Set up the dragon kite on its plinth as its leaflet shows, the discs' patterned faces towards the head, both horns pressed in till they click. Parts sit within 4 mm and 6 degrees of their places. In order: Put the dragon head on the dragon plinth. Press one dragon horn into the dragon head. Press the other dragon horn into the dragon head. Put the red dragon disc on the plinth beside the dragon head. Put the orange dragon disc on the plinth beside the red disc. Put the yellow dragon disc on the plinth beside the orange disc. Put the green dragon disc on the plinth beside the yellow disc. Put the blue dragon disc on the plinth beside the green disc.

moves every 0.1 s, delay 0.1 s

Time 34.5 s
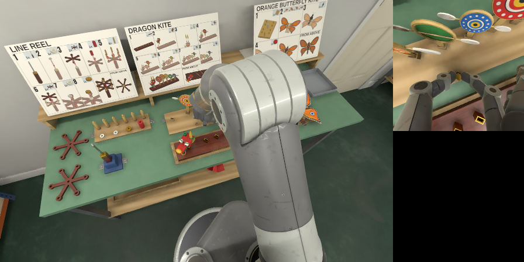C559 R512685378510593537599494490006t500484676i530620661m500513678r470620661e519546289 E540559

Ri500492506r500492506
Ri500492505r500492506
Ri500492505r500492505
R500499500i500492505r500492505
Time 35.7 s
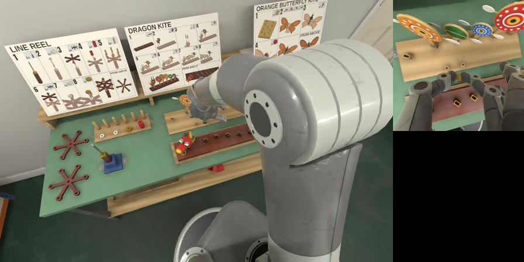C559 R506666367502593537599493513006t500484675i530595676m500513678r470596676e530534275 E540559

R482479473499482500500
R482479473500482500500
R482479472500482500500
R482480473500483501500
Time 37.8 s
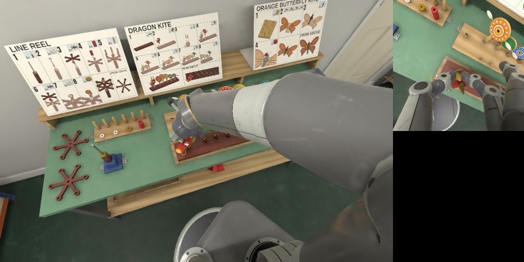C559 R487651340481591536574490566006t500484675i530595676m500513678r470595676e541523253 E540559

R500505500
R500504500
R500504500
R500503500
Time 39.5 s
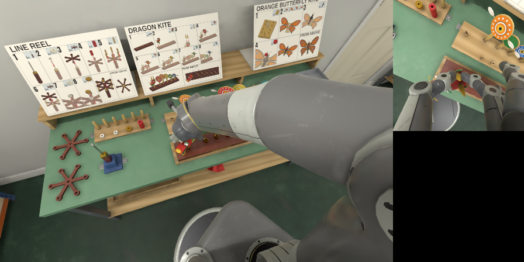C559 R487654340481591536574489566006t500484675i530595676m500513678r470595676e540524255 E540559

R501505500
R501506499
R501507499
R502508499
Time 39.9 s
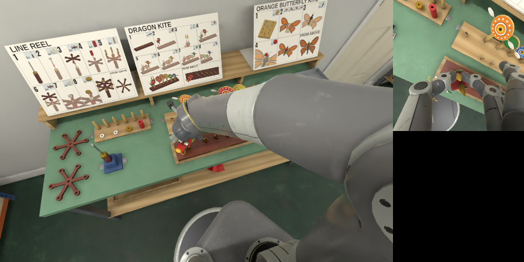C559 R487655340481591537574489566006t500485675i530595676m500514678r470595676e540524255 E540559

hold
hold
R501506499t500513494m500478490
R501505499t500505498m500492497
R502504499t500499500m500501500
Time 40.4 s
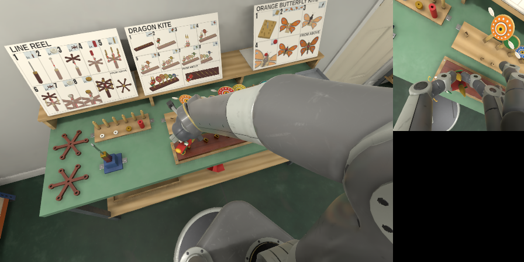C559 R487655340481591537574489566006t500485675i530595676m500514678r470595676e540524255 E540559

R502503499t500498500m500502500
R501502499t500496500m500502500
R500498500t500496500m500503500
R500493500t500492501i500514493m500507500r500514493
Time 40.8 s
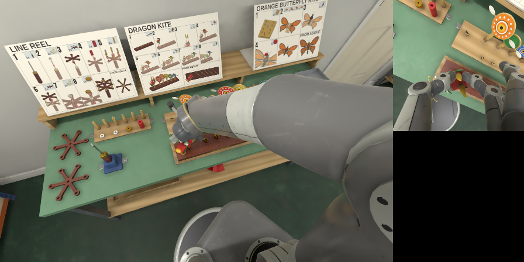C559 R487656340481591536574489566011t500482675i530595676m500517678r470595676e540524255 E540559

R501487500t500494501i500517491m500506500r500520489
R500477500i500517490m500504500r500522486
R501468502500499500500t500499500i500516489m500499500r500515489
R511467514500496500500t500501500i500514490r500511491
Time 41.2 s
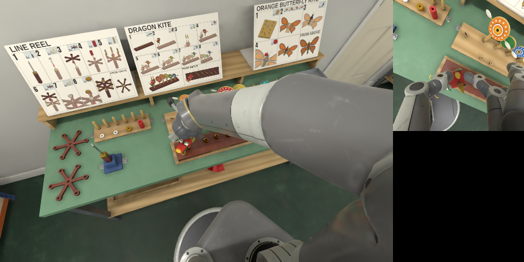C559 R487649340481591537575489566023t500476676i530609668m500523678r470613667e541523251 E540559

R521473527499493500500t500501500i500511492
R528486537498491501500i500506495r500505496
R531498541499489502500
R532505542500489502500
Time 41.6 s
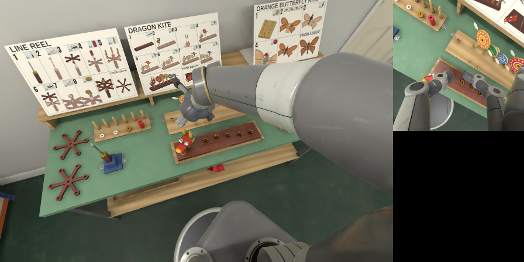C559 R495638351478591534568490573021t500477676i530624658m500521678r470623658e545523251 E540559

R533507542500490502500i500502498
R533508541500490502500
R533509542501489502500
R532508542502489502500
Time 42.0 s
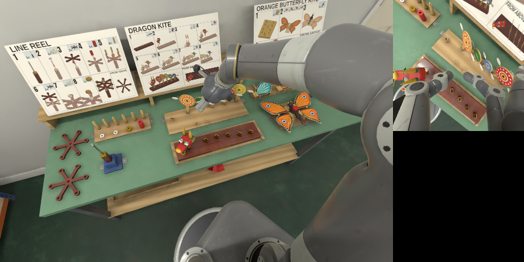C559 R509641369470591528555493583021t500477676i530623659m500521678r470625657e551528267 E540559

R532508541502490502500i500503497
R532508541501490502500
R532508541501490503500
R531509539502491503500
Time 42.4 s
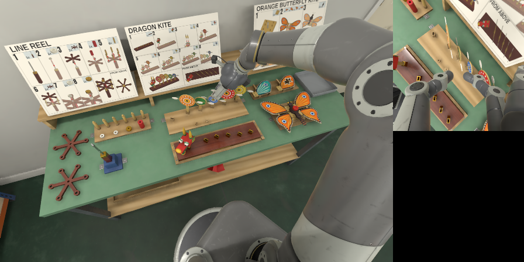C559 R523644388463590524540493591021t500477676i530623659m500521678r470625657e561538285 E540559

R528510535502492502500
R523511530502493502500
R518512524502495502500
R510512513
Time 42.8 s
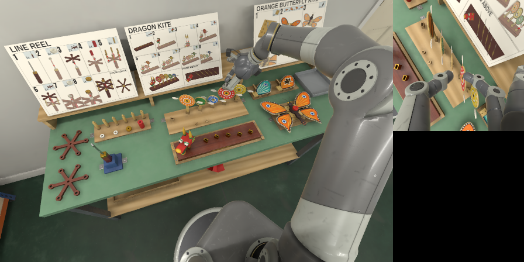C559 R535649404456588519528493596021t500477676i530622659m500521678r470625657e570552299 E540559

R503510504501499500500
R500506500
hold
hold
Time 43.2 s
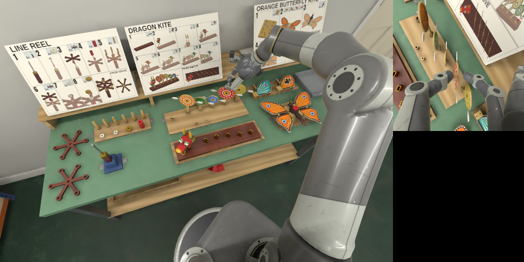C559 R538653408455587519525492596021t500477676i530622659m500521678r470625657e573557303 E540559

hold
R500503500
R501507501t500504500i500502498m500496500
R501512501t500503499m500495498r500499501
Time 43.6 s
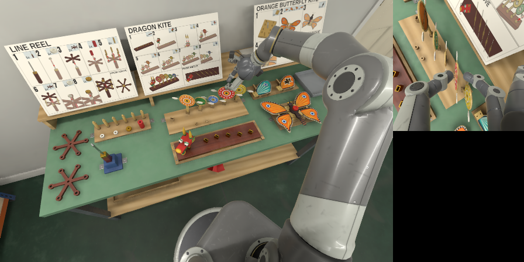C559 R538655408455587519525492596021t500477676i530622659m500521678r470625657e573557303 E540559

R501514501500501500500t500503500m500497500r500499500
R500512500t500504499i500502498m500494498r500499501
R500508500t500508497i500499501m500488496r500495504
R500504500t500501500i500503497m500498500r500501500
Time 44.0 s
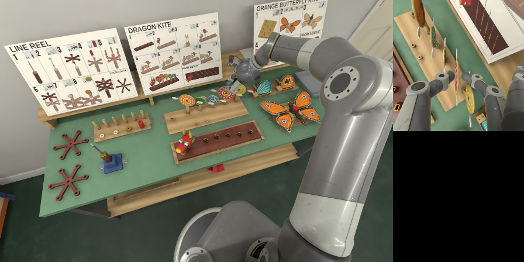C559 R538659408455587519526492596013t500480675i530621660m500516677r470624658e573559304 E540559

Rt500499501i500505496m500504502r500501499
R500500499t500497502m500508503
Rt500502500i500502498m500496499r500499500
Rt500508497i500497503m500485494r500493506
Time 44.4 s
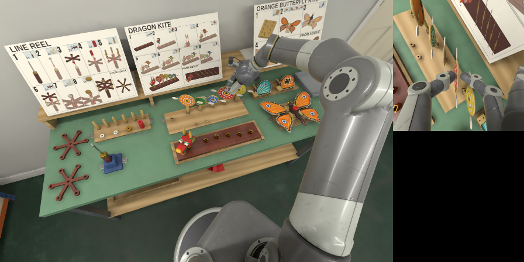C559 R538661408455587520526492596010t500482675i530623658m500515678r470624658e573559305 E540559

Rt500504500i500501499m500496500r500501499
Rt500500501m500503502
Rt500503499i500500499m500498499r500502498
Rt500508497i500494505m500487494r500493505
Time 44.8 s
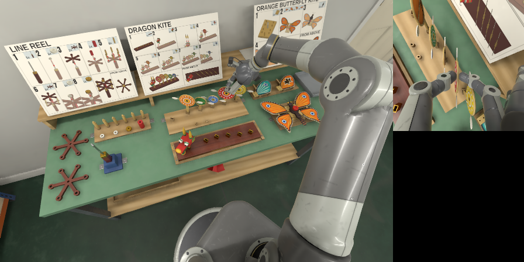C559 R538661408455587520526492596004t500484675i530624658m500511677r470622659e573559305 E540559

Rt500514494i500493506m500480490
Ri500492506m500482492r500492506
Rt500512495i500492506r500492506
Ri500492506r500492505
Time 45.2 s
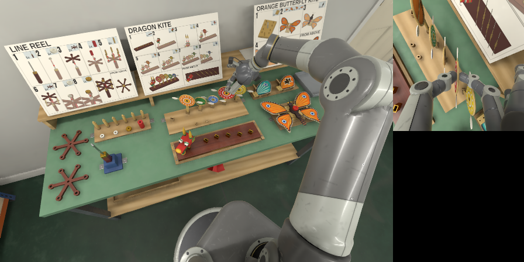C559 R538661408455587520526492596000t500486675i530618663m500509676r470616663e573559305 E540559

Ri500492505r500492505
Ri500492505r500492505
Ri500492505r500493504
R500497500i500492505r500493504
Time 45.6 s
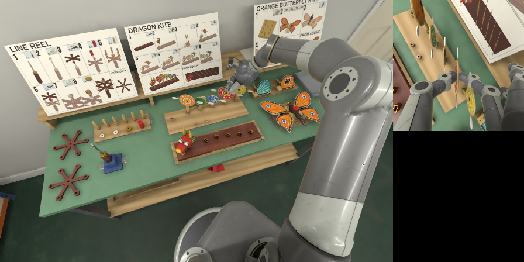C559 R538661408455587520526492596000t500486675i530607670m500509676r470607669e573559305 E540559

R500492500i500492505r500493504
R500483500
R500472499r500494503
R498462495
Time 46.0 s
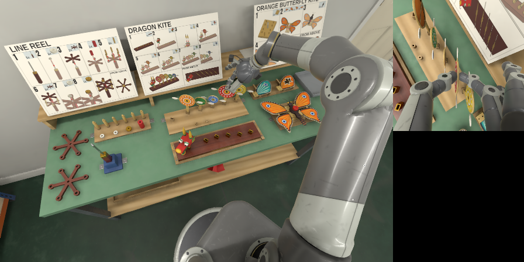C559 R538655408455587520526492596000t500486675i530599675m500509676r470599674e572556302 E540559

R495456488500501500500
R490461477500503500500
R484473464500505500500
R481487457500506500500
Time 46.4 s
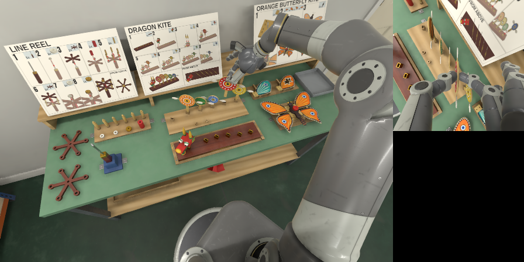C559 R536640402456587521529491595000t500486675i530598676m500509676r470595676e570547294 E540559

R480499454499507500500
R479508454499507500500
R479511454500506500500
R479511453500506500500
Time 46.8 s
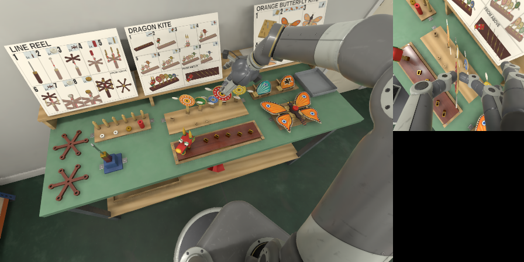C559 R527638382458587526539491592000t500486675i530598676m500509676r470595676e564533276 E540559

R480510454499507500500
R480511455499506500500
R480512457500505500500
R483512462500505500500
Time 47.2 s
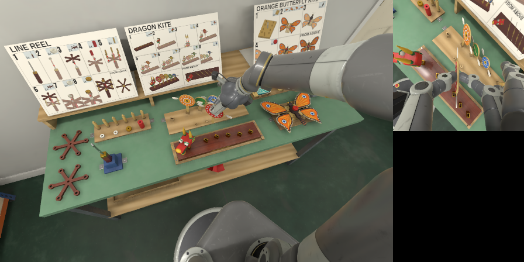C559 R517644359462587531549491587000t500486675i530598676m500509676r470595676e556524257 E540559

R486512469499504500500
R491513479499503500500
R495512490
R498509497
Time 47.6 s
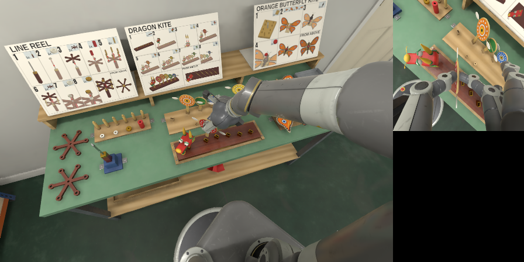C559 R512649347464587533554491583000t500486675i530598676m500509676r470595676e553523253 E540559

hold
hold
hold
R501500500
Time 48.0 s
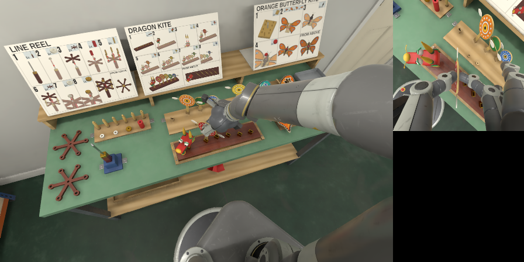C559 R511651347464587533554491584000t500486675i530598676m500509676r470595676e554523254 E540559

R501502501500499501500
R500504501499498501500
R500505501
R500506500
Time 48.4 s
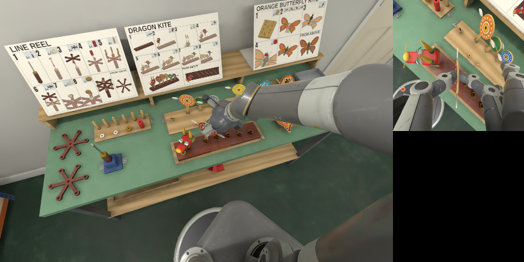C559 R512652347462587532553492584000t500486675i530598676m500509676r470595676e554524255 E540559

R500505499
R500505500
R500505500
R500505500
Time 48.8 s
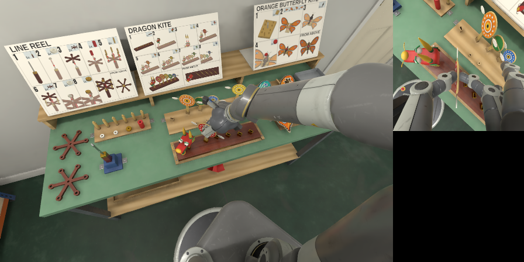C559 R512655347462587532553492585000t500486675i530598676m500509676r470595676e556525258 E540559

R500505500
R500505500
R500505500
R500504499
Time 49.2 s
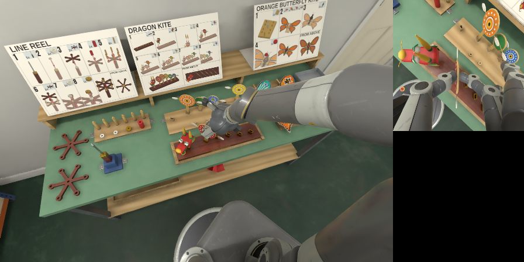C559 R512657348462587532553492585000t500486675i530598676m500509676r470595676e556525260 E540559

hold
hold
R501500500t500506498m500491497
Rt500501500m500499500
